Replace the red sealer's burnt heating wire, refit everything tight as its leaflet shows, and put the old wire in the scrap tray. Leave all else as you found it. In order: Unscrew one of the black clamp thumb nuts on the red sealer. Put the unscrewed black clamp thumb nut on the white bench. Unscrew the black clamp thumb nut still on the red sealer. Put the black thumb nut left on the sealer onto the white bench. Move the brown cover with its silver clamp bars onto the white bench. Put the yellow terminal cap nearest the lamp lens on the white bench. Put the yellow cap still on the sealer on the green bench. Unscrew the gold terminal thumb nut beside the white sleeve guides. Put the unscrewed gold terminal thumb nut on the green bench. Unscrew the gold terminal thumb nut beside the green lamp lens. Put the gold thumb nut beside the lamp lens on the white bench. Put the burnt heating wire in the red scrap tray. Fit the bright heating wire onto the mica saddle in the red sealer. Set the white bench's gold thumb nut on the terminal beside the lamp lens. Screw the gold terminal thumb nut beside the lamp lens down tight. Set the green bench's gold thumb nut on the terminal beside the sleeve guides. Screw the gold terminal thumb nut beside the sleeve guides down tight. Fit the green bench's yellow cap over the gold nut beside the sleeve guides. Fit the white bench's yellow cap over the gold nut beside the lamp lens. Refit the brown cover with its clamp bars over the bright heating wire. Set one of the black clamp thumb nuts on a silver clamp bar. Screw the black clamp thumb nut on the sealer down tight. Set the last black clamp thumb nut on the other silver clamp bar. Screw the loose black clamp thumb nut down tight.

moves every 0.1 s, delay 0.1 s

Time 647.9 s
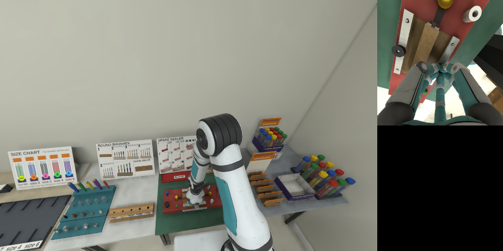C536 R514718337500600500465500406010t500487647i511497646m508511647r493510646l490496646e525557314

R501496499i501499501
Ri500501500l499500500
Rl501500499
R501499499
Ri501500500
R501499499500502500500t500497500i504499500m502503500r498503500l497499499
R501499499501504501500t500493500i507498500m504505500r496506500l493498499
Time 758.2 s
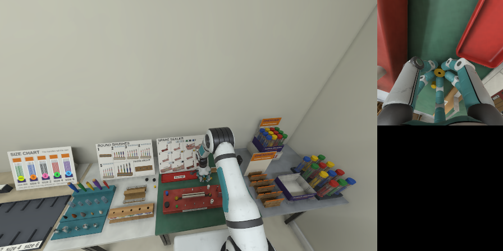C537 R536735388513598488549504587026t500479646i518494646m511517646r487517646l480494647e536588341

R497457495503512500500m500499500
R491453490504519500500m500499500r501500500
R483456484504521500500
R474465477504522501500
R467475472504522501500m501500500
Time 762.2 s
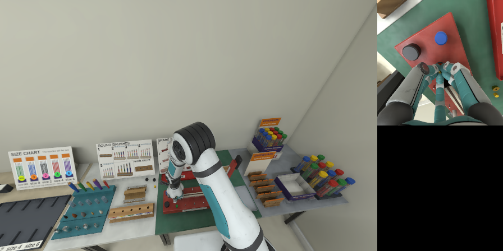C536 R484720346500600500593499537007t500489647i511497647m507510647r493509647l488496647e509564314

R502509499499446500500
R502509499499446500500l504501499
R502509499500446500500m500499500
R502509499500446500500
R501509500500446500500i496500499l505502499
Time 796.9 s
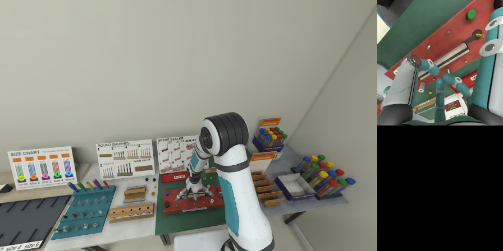C536 R513712350500600500488500599012t500485633i613463629m508511633r492511632l387463629e528554312

R502514499
R501512499
R501509500
R501506499
hold
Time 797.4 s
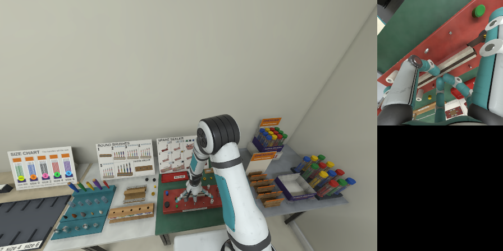C536 R513719349500600500488500599012t500486633i613463629m508511633r492511632l387463629e526560318

Rm501500500
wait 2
Rt500501500m499499500r501499500
Rt500504500m497496500r502496500
hold
Rt500504500m497496500r503496500
Rt500504500m497496500r503496500
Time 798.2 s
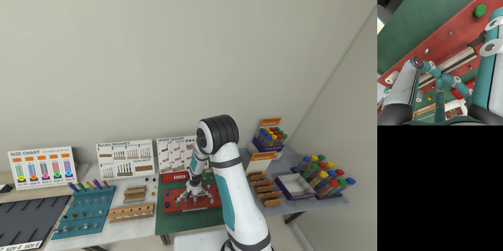C536 R513719350500600500488500599006t500489632i613463629m507508632r493509633l387463629e526560318

Rt500499500m499500500r504496500
Rr504497500
R501498499t500503497i499501501m497498497r502498497
R501494499t500506497i495502505m496497497r502498497l504501504
R501492499i494502505l507502506
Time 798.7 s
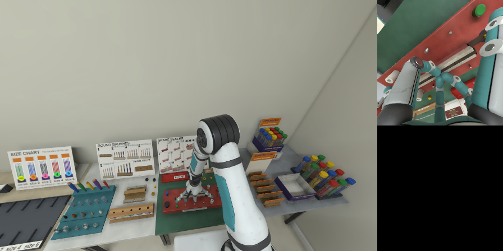C536 R513719350500600500488500599004t500489633i612463629m507507633r494507634l387463629e526560318

R501491499i494502505
R501490499i494502505l506502505
R501490499i494502505l506502505
R501489499i494502504l506502505
R501487500i497501502l503501502
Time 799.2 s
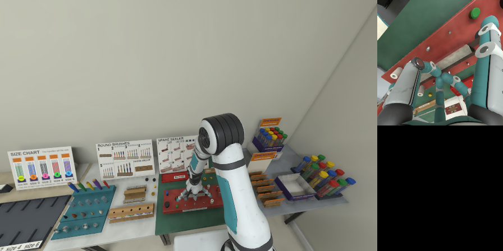C536 R513714349500600500488500599004t500490633i604466637m507508633r494508634l396466637e527556315

R501484500i498500501
R501483499i496501502l499500499
R501489499l502501501
R501496499i496501502l503501502
Ri496501502l504501502
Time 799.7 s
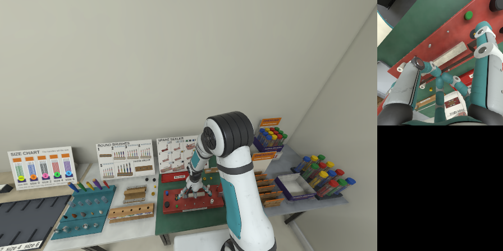C536 R513707350500600501488499599004t500490634i597468641m507508633r494508634l399467639e529552309

Rl504501502
Rl503501502
Rl503501502
R501500499e498499506
Re496497510
Re495496512
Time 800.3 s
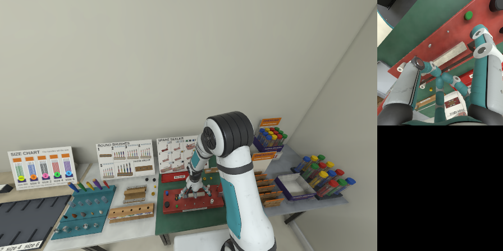C536 R513708349500600500488500599004t500490634i593469643m507508633r494508634l405469643e529553310

Re495495513
Re495495514
Re494495515
Re494495516
Re494495515
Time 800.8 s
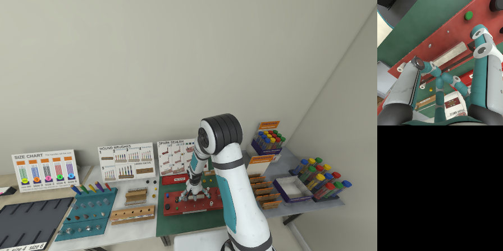C536 R513717349500600500488500599004t500490634i593469643m507508633r494508634l406469643e526559317

Re495496514
Re496496512
Re496496511
R501498499e497497508
Re498498506
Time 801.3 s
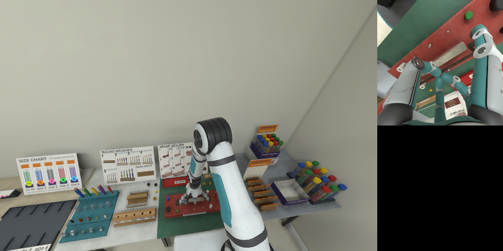C536 R513727349500600500488500599004t500490634i593469643m507508633r494508634l406469643e524566324

hold
hold
hold
hold
hold
R494499511
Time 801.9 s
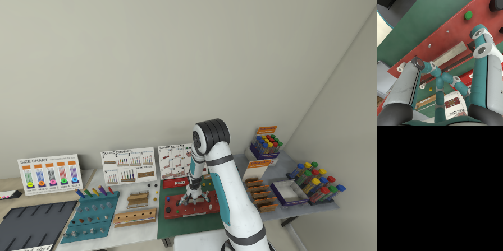C536 R513729349500600500488500599004t500490634i593469643m507508633r494508634l406469643e523568325

R486499523
R481499531
R478499536
R477499537500499501500
R477498538
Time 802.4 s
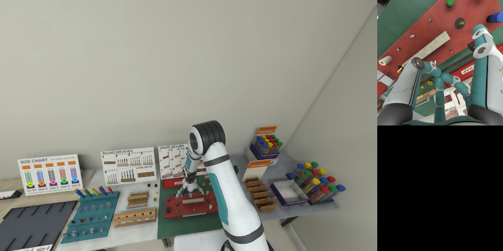C536 R505730362500600500488500599004t500490634i593469643m507508633r494508634l406469643e520572327

R477498538
R477499538
R477501537
R478504536500499500500
R481515530
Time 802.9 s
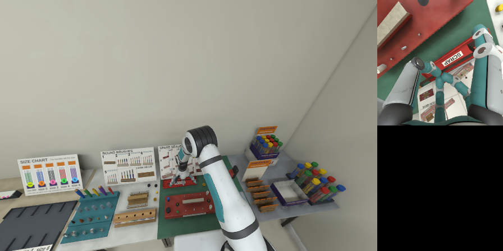C536 R492730383500600500487500599004t500490634i593469643m507508633r494508634l406469643e516581332

R486525523
R492527513
R498522505
R501512500
hold
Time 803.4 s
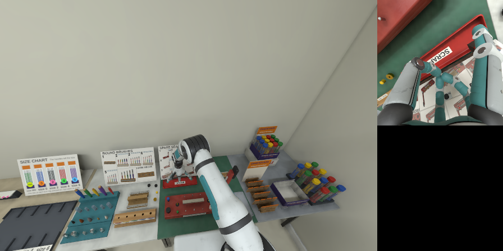C537 R485741393500600499486501599004t500490634i593469643m507508633r494508634l406469643e512597337

R501499499
hold
R501501499
R501507500
R502514501
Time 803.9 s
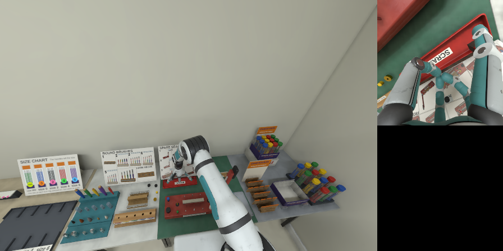C536 R485743393500600500486500599004t500490634i593469643m507508633r494508634l406469643e512598338

R502519501
R502521500
R501516499
R501510499
R501504499
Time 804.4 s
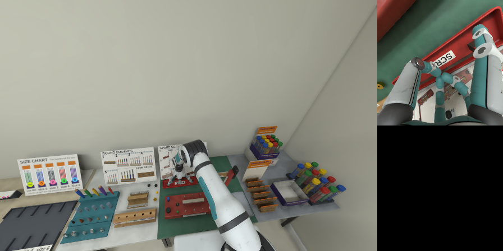C537 R486752393500600499486500599004t500490634i593469643m507508633r494508634l406469643e512606340

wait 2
Rt500502498m498498498
Rt500501500m499499500r501499500
Rt500499500m500501500r500501500
hold
Rt500499500m501501500r499502500
Rt500498500m501502500
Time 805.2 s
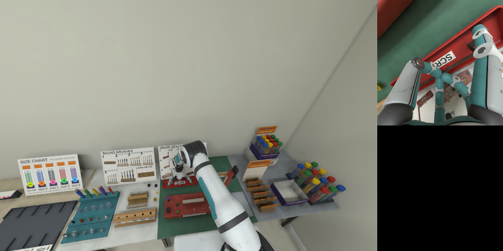C536 R486753394500600500486500599003t500491632i593469643m507507632r493507633l406469643e511607340

Rt500496501m502503500r498503500
Rt500491502i506498496m504506500r497505500l494498496
Rt500491501i512496493m504506500r496507500l488496492
Rt500494500i513496492l487496491
Rt500498500i512496491r499503500l488497491
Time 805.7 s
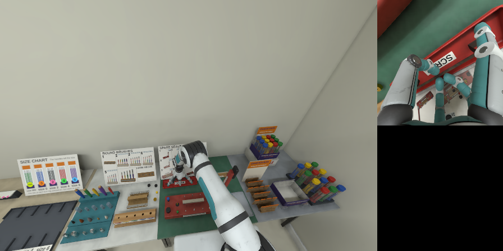C537 R486754394500600500486500599017t500483633i599467640m510512632r490512632l401467640e512608340

Rm500502500l492498493
R501497499
R501486499i503499497l497499497
R504474500
R517469501
